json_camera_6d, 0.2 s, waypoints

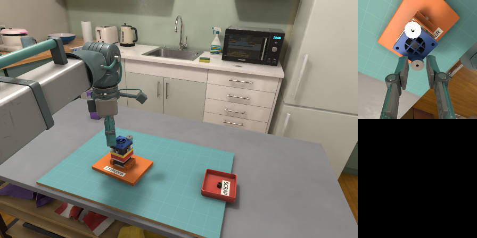R -195 53 631, -4 88 46, 27 46 -85, 27. Camera 1271, 4 -88 -47
{"arm": {"position": [-0.195, 0.053, 0.631], "rotation": [0.962, -0.090, 0.258, 0.270, 0.457, -0.848], "gripper": 0.027}}

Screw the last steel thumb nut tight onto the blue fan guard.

{"arm": {"position": [-0.195, 0.053, 0.631], "rotation": [0.962, -0.089, 0.257, 0.268, 0.457, -0.848], "gripper": 0.009}}
